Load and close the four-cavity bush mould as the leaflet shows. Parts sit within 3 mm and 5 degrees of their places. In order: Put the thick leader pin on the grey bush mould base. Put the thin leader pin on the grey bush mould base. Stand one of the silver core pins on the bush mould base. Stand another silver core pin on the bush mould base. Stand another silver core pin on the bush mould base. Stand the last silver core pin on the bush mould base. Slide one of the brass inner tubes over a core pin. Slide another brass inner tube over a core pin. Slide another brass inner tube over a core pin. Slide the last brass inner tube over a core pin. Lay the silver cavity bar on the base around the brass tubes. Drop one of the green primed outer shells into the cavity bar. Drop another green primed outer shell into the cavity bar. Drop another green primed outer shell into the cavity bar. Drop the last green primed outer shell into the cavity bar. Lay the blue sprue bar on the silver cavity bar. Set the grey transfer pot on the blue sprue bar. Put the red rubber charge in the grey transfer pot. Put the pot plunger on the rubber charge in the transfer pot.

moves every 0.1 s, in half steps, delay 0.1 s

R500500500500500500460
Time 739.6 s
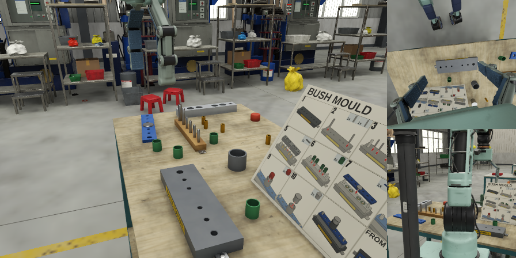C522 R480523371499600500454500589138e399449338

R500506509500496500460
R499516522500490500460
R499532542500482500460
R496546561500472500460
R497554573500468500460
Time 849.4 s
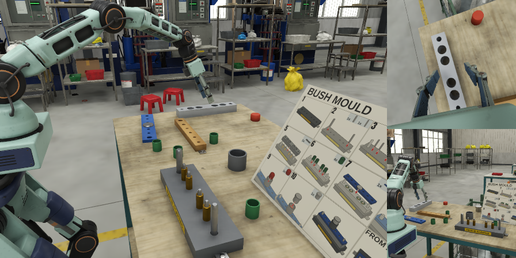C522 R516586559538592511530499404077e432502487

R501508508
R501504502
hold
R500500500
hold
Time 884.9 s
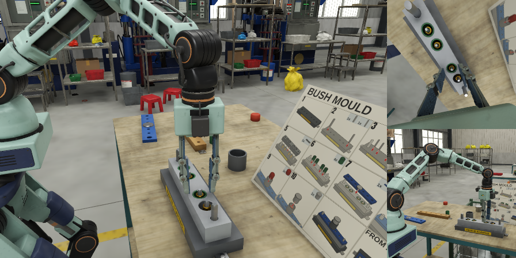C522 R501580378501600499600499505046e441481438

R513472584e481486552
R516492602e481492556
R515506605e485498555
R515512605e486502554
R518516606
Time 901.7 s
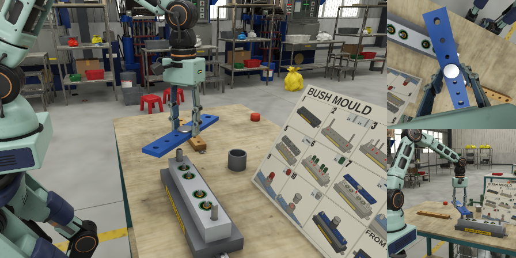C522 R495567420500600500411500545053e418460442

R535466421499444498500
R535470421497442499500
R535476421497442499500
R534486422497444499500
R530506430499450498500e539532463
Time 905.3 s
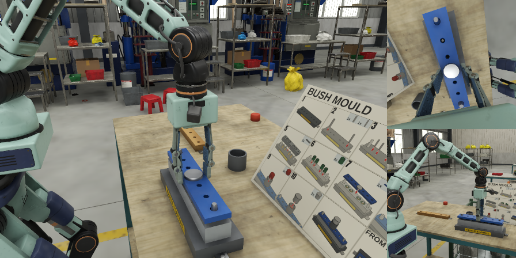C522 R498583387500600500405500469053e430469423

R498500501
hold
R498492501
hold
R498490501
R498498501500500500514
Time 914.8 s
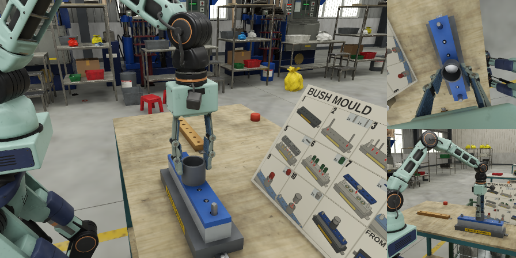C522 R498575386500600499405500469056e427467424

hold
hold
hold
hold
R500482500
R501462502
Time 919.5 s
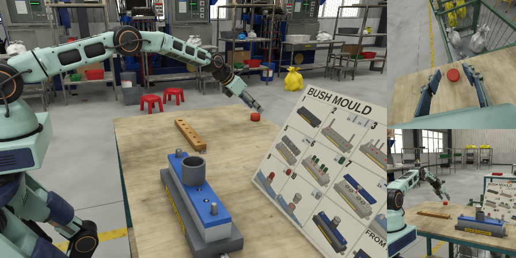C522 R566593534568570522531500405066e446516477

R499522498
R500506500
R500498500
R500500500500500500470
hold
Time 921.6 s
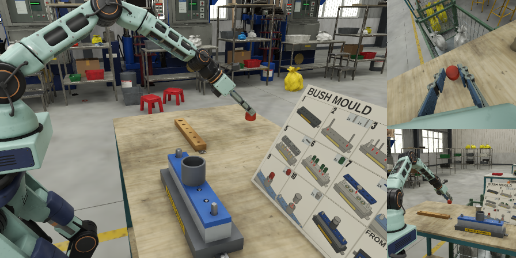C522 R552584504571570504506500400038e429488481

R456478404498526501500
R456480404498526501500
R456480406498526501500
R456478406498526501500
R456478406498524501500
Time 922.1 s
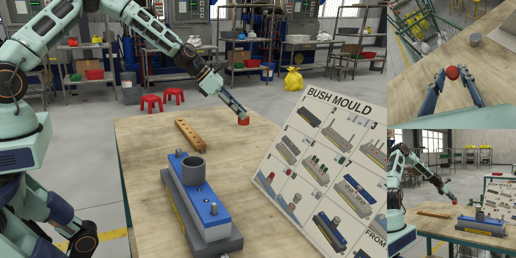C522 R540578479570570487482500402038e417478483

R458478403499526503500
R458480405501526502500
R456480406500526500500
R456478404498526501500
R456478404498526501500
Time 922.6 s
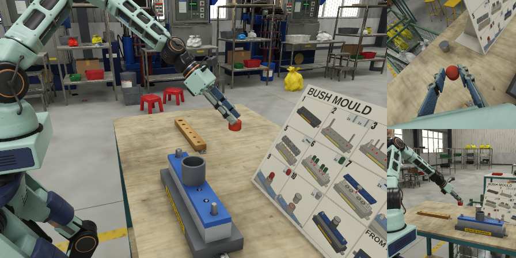C522 R528572453565571472460501408038e410472480

R457478401498526501500e480488498
R457478407498524501500
R456478404498526501500
R456478404500526500500
R456478404500526500500
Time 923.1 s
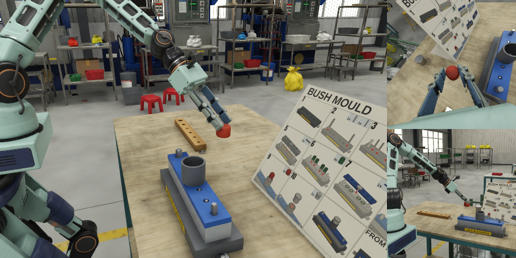C522 R516566427557571458440500420038e405467478

R455478402498526501500
R456478406498524501500
R456478404498524501500
R457482407500524500500
R461486417500522500500e509498490
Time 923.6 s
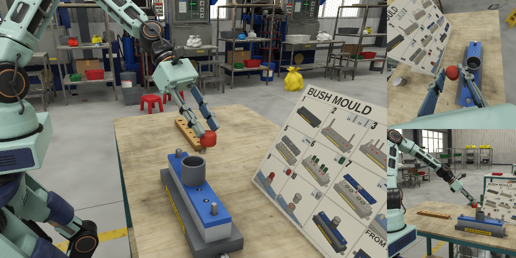C522 R503560401546571446424500435038e405463472

R469496433498518501500e514504498
R479506457498512501500e515508500
R490510478500508500500
R496508491
R500504500
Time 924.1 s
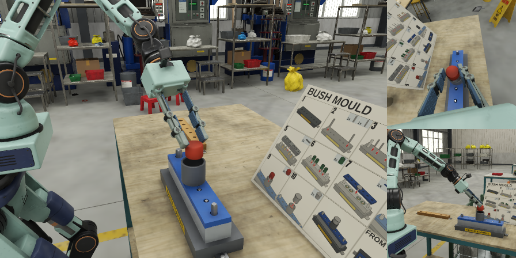C522 R497560388538571441416500445038e408464471

hold
hold
hold
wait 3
R500510500497500499500
R497520499
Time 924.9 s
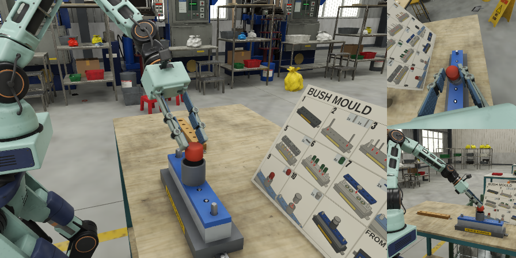C522 R497561388539570440416500446038e408465472

R498524501
R499520498
R499520498
R500522500
R501516502
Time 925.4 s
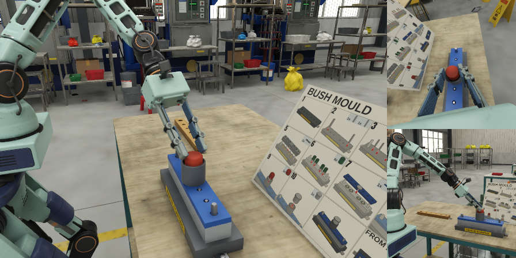C522 R497567388539570440416500446038e412469474

R500510500
hold
hold
hold
R500500500500498500517
hold
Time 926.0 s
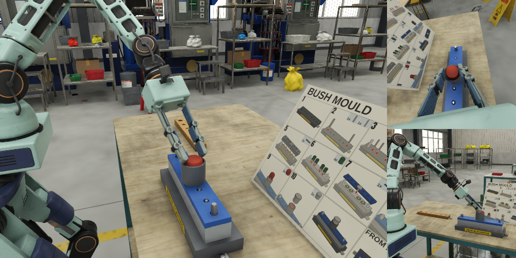C522 R497569388539570440416500445039e413469474

hold
hold
hold
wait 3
R500500500500500500516
hold
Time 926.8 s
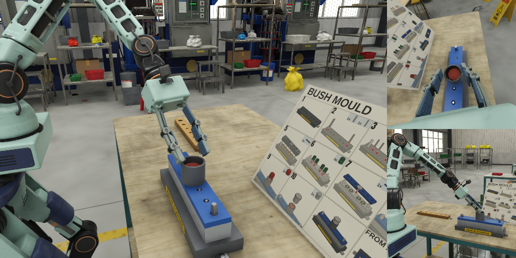C522 R497569388539570440417500445057e412469474

hold
hold
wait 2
R500506500
R500516500
R500524500
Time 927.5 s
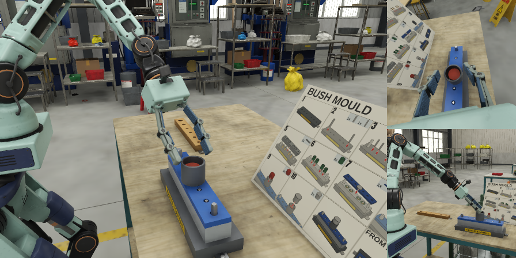C522 R497569388539570440417500445071e413470474

R500524500
R500518500
hold
hold
R498500501502500499474
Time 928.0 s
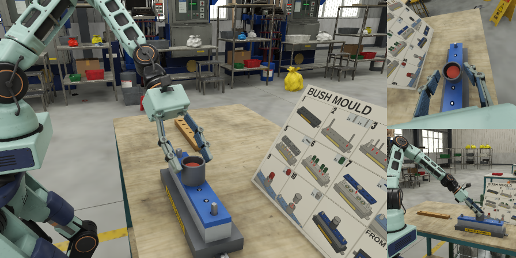C522 R497574388539570440417499445071e416472475

hold
R500500500
hold
hold
hold
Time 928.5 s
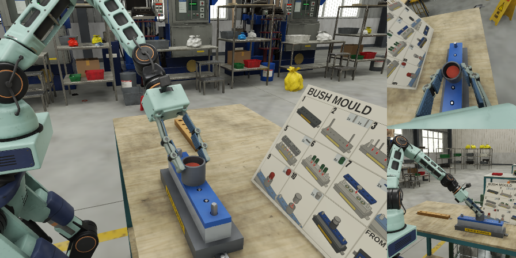C522 R497574388539570441417500445055e416472475

hold
R504500500
R509500500
R510500502
R510500502499500498500
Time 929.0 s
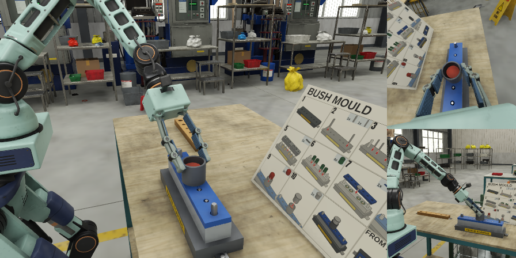C522 R497574388538570440416499445055e416472475

R507500501
hold
R503500501
R498500501
hold
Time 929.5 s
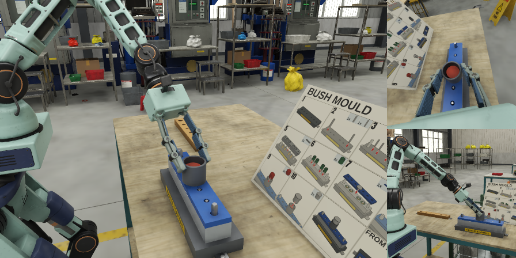C522 R497574388539570440416500445055e416472475

R497498499500500500515
hold
hold
hold
R500502500
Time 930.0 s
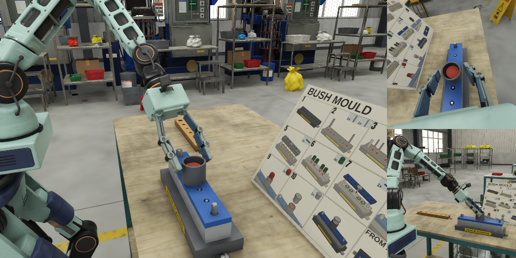C522 R497574388539570440416500445070e416472475

hold
hold
hold
R500482500
R501466502
R508462508
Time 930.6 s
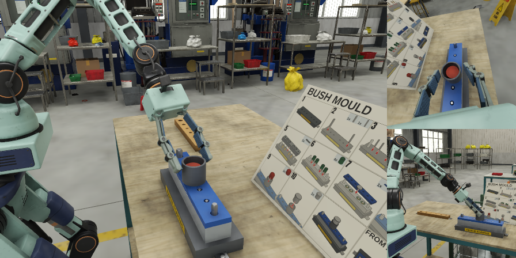C522 R497571388539570440416500445070e413470474

R519472518501498502508
R541482539501496502500
R560492557503496501500
R572500569503494501500e521522513
R578506573503492501500e528526514
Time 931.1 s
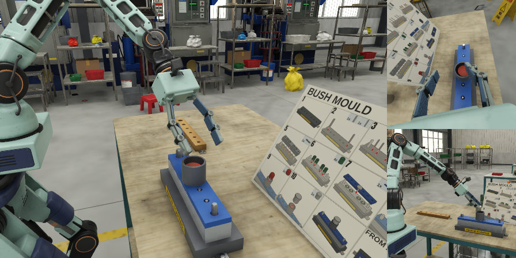C522 R507566398540571442418500443078e414470475

R580510574503490503500e534526507
R581512571503490503500
R580514568505488502500
R582514569505484502500
R582516562505484502500
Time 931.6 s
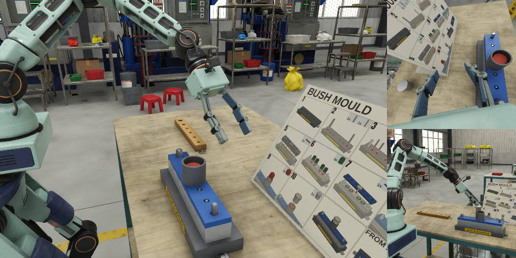C522 R529569417543574448423499436078e425478474

R586522563505482502500
R587524560505480502500
R586526556503478503500e551546478
R588528557504476505500e555554471
R589532553506476504500e556558464
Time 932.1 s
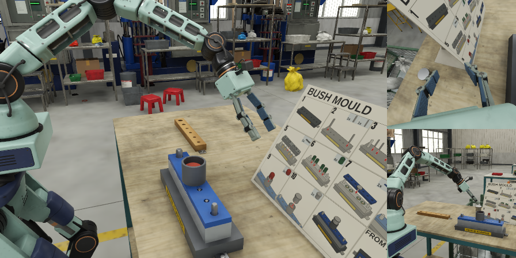C522 R552576433548578459436499423078e439491468

R585530546506476504500e557562460
R579530540504474505500
R559524531503480503500
R542518521503486501500
R525510513502490499500
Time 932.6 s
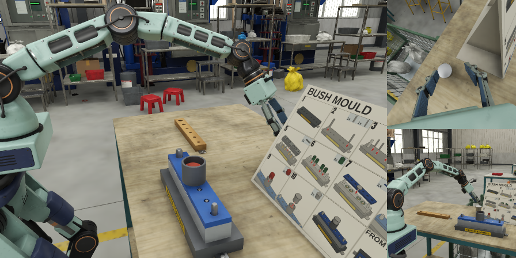C522 R572583444550582471452499413078e452507459

R516506506
hold
hold
hold
hold
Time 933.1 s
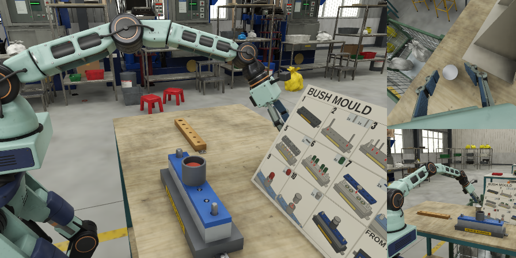C522 R575584445551582473454500411078e453509458

hold
R506508504
R510520509501500502500
R510536507
R508542503
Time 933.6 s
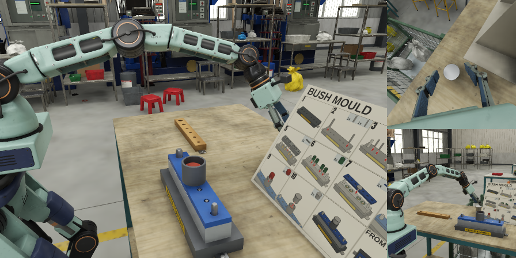C522 R576588447551582474454500411078e455515457

R504536500
R502526499
R500514500
hold
hold
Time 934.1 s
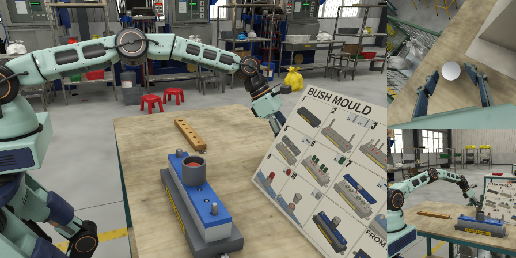C522 R577595447551582474454500411078e456519457

R500498500500500500466
hold
hold
hold
hold
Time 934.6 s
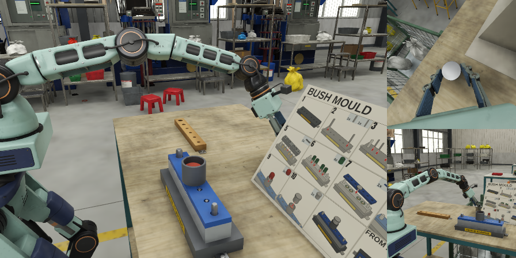C522 R577594447551582474454500411053e456519457

hold
hold
hold
R497486497
R491470495
R471452484
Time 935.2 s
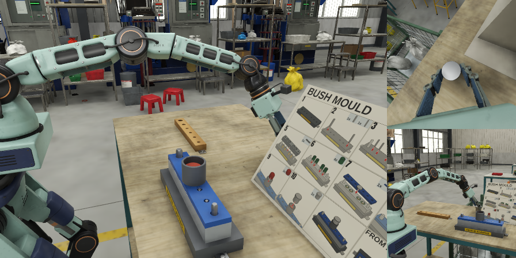C522 R576593446550582474454500411052e455516457

R446442471
R423440459499502498500
R413442455500504500500e439388511
R411450456e439404505
R413452455499504503500
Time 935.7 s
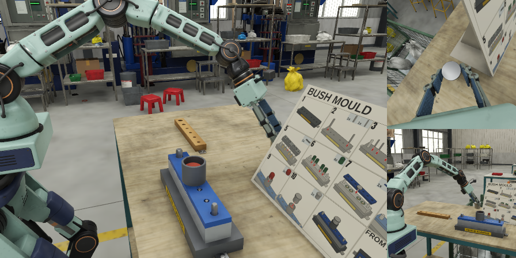C522 R557579436551582474454501411052e440486460

R416452452498504501500
R412450449500506500500
R414454448
R418456447499506503500
R420458441498508501500
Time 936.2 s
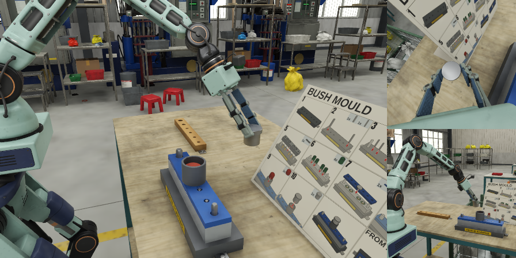C522 R533568423550582472450500413052e423467455

R419460439500508500500e440454483
R419464435500510500500e442460482
R421466430498512501500
R424470426498512501500
R428474425500514500500
